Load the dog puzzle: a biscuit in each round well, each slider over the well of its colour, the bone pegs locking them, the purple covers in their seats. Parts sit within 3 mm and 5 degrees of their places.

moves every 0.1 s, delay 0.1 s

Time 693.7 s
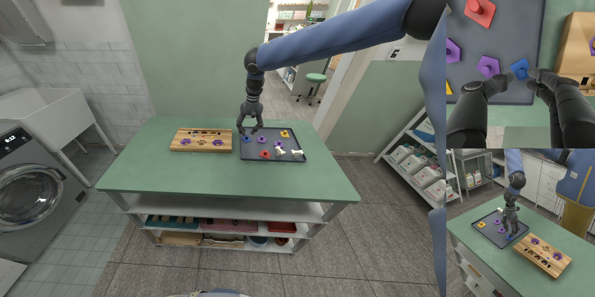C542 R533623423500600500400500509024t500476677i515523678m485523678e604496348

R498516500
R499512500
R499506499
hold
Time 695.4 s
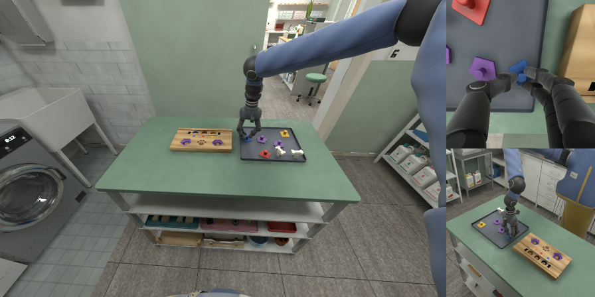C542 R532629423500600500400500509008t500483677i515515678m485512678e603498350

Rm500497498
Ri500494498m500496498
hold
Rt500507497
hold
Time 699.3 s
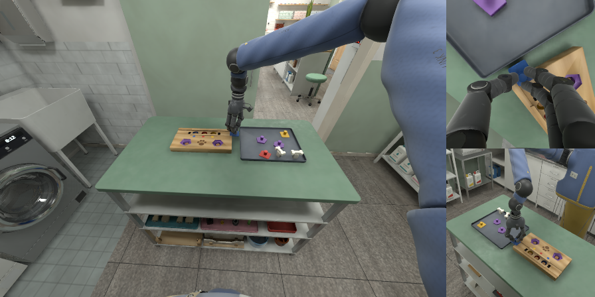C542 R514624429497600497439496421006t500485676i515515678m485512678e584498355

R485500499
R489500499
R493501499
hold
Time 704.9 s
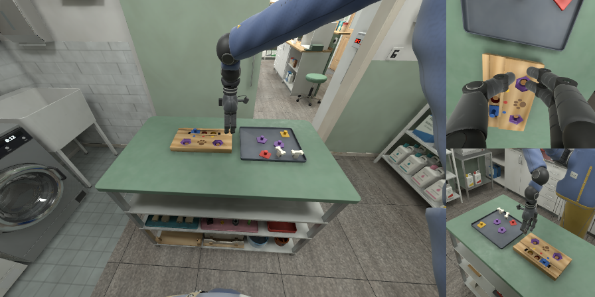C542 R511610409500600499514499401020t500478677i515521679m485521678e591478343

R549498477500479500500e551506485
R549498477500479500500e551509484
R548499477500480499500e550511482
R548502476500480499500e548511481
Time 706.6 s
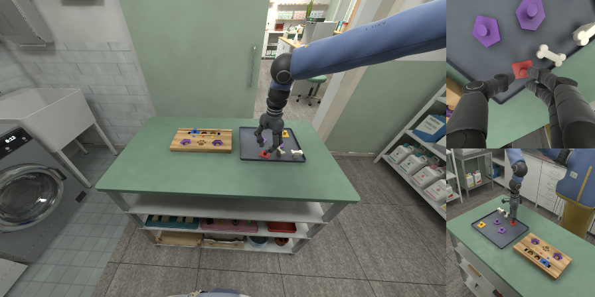C542 R550623392500600500568500427020t500478677i515521679m485521678e629491332

R501506498t500497500i500502500m500502500e506515504
R502514498e512527506
R503517498t500498500e510526507
R500512499
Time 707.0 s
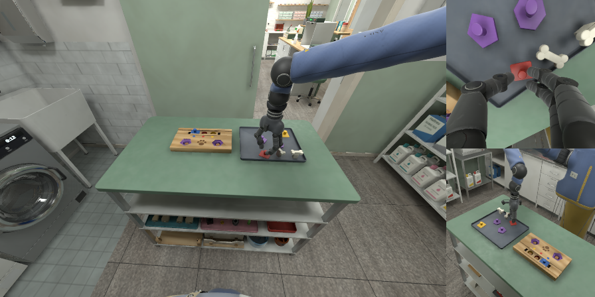C542 R551628391500600500568500427025t500476677i515523679m485523678e632498333

R499505499
hold
hold
R499499499t500505500i500494500m500496500
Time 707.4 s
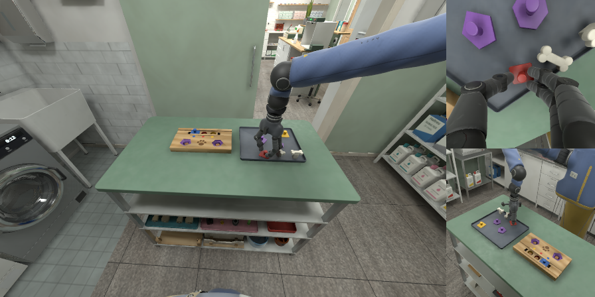C542 R551629391500600500568500427025t500475677i515523679m485523678e632499334

Rm500495500
Rt500505500i500494500m500495500
Rt500505500i500493499m500495500
Rt500505500i500494499m500495500
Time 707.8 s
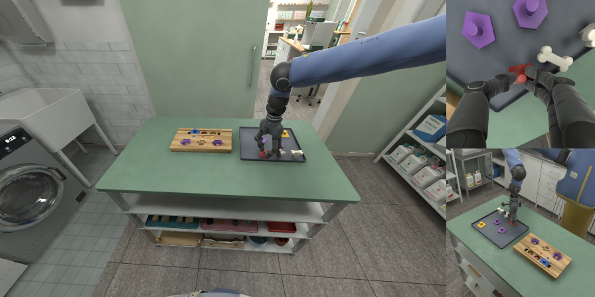C542 R551630391500600500568500427013t500481677i515516679m485517678e632500334

Rt500505500i500494500m500495500
Rt500500499i500500499m500494500
Rt500504498i500498499m500497499
Rt500508497i500495498m500496498
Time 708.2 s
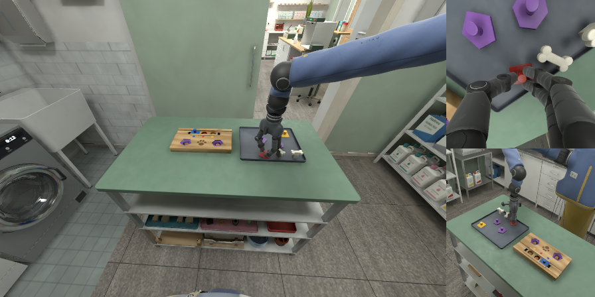C542 R551629391500600500568500427009t500482677i515514678m485514679e632500334

hold
Rm500496498
Rt500506498
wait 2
R499490499
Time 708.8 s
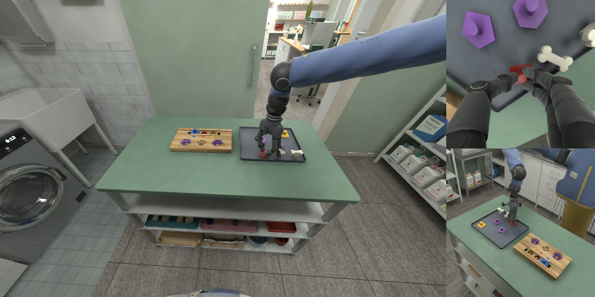C542 R551629391500600500568500427007t500484677i515513678m485515678e632500334

R499480499500499500500
R497467501500496500500
R494460504500492500500
R485461514500489500500e482479500
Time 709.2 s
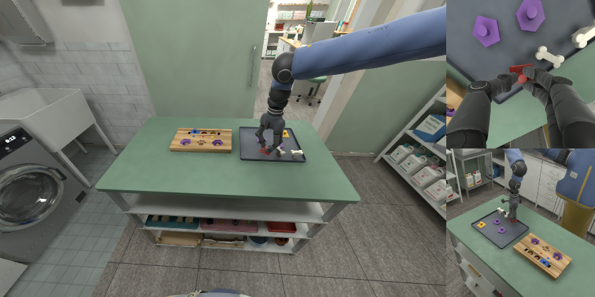C542 R550618392499600500572500431007t500484677i515513678m485515678e632494331

R476469525500488499500e470482510
R469483534500488499500e461490520
R466493537500488500500e459497524
R465498537500488500500
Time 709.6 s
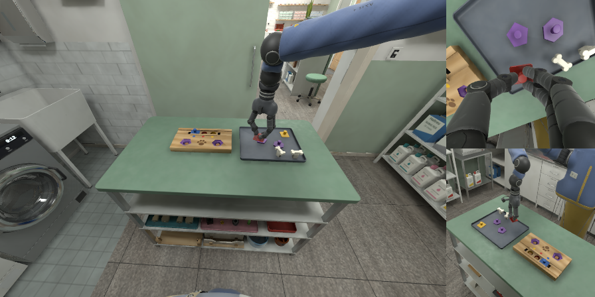C542 R539610405500600499583500444007t500484677i515513678m485515678e617488337

R465499537501487500500t500507497i500494498m500494498
R465500537501487500500t500508496i500494497m500494497
R466503536501488500500m500493497
R470512531501489500500t500508497
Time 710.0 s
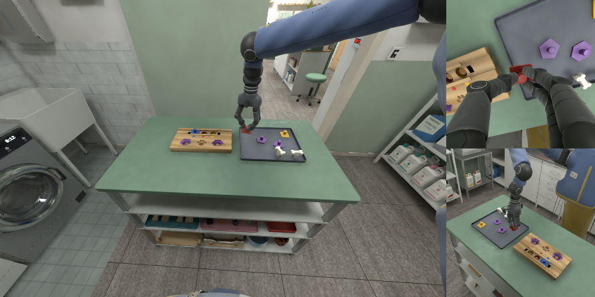C542 R525611421500600499592499460006t500484676i515513678m485514678e598489347

R476522524501489500500
R486523514
R494519506502497500500
R498509500
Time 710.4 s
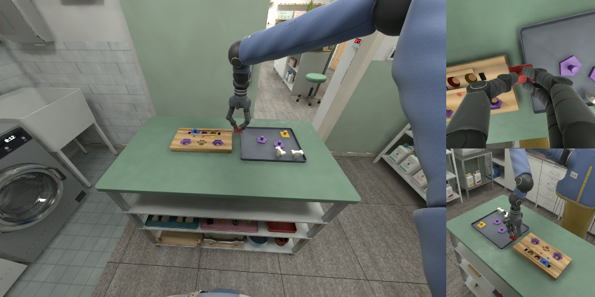C542 R519620428500600499595499470006t500484676i515513678m485514678e590495352

R499502498t500505498i500496499m500496498
hold
hold
hold
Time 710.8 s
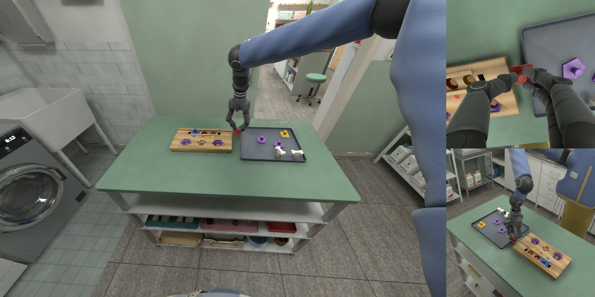C542 R519620428500600500595500470007t500484676i515513678m485515678e590495353

hold
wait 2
R498503500499498499500
R496507501498496497500
R495507501
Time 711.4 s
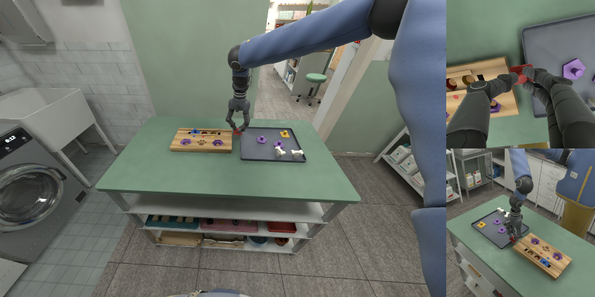C542 R518622428502600499596498473007t500484676i515513678m485515678e587496354

R494502500500498499500
R493499499
R491498499
R488499499
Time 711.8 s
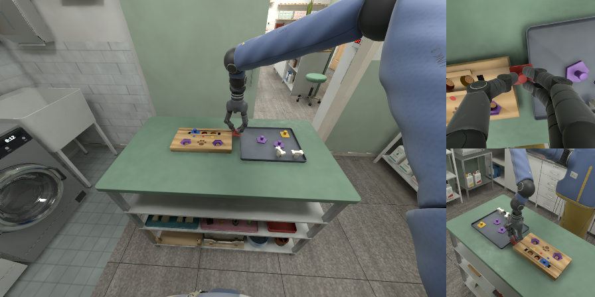C542 R516623429503600499597497474007t500484676i515513678m485515678e584497355

R485500500
R483501500e484503504
R483501500
R485500500
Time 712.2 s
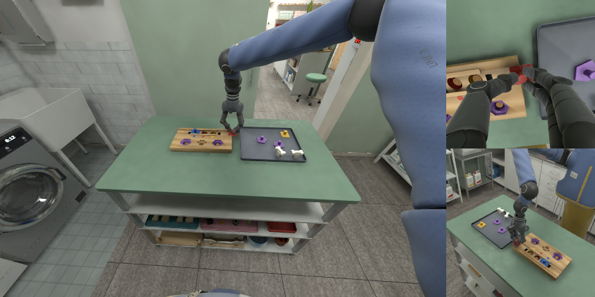C542 R510624429503600498597497474007t500484676i515513678m485515678e579497355

R489500500
R494500499
hold
Rt500506498i500494498m500494498
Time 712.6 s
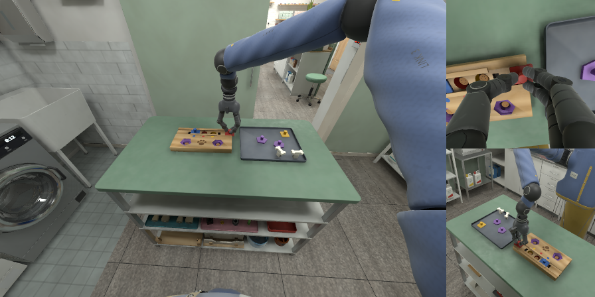C542 R507624429503600499597497474007t500485676i515513678m485515678e577497356

Rt500507497m500493498
Rt500508497i500493497
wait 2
R487499500
R475499500
R467499501
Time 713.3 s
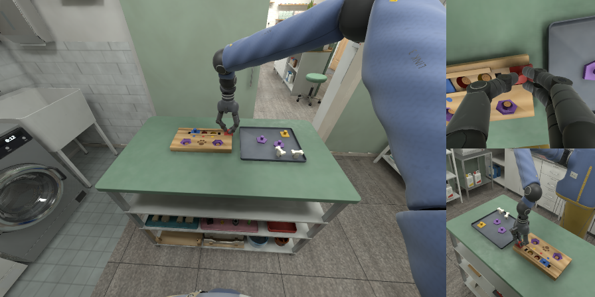C542 R502624429503600498597497474006t500485676i515512678m485515678e573498357

R467499501t500505498i500496498m500495498
R467499501
R466499501
R466499501
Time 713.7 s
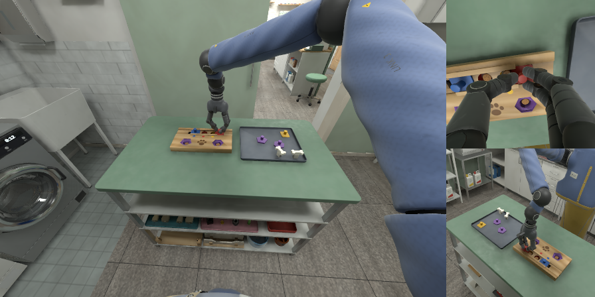C542 R489624430503600498597497474007t500484676i515513677m485515678e562500359

R465499501
R466499501
R468499500
R475499500
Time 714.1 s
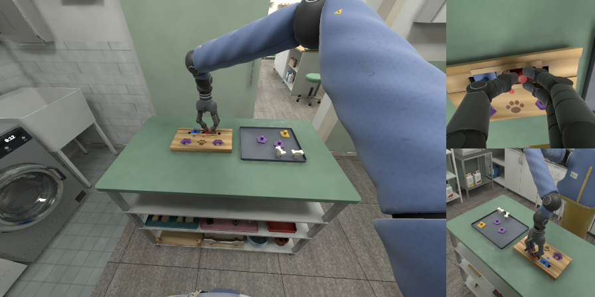C542 R476624431503600498597497474007t500484676i515513677m485515678e550502360

R483499500
R492499500
hold
hold
